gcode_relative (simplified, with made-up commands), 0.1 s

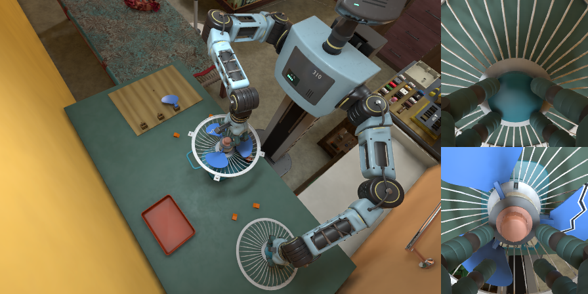R 446 2 258, 0 0 -100, -2 -100 0, 36, tips 18 -26 131, 19 26 131, -19 26 131, -19 -26 131. L 534 432 66, 0 0 -100, 71 71 0, 27, tips 19 22 130, 19 -21 131, -19 -21 130, -19 23 130. Base. Camera 781 246 971, -34 -29 -89, -80 59 11

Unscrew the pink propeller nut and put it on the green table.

T1 G91 G1 X-0.2 Y-0.3 Z-4.0 A0.0 B0.0 C0.0 S34.1
T1 M100 (thumb) 0.0 2.1 0.0
T1 M100 (index) 0.0 -2.8 0.6
T1 M100 (middle) 0.0 -1.6 0.1
T1 M100 (ring) 0.0 1.8 0.1
T2 G91 G1 X0.0 Y0.0 Z0.0 A0.0 B0.0 C0.0 S11.7
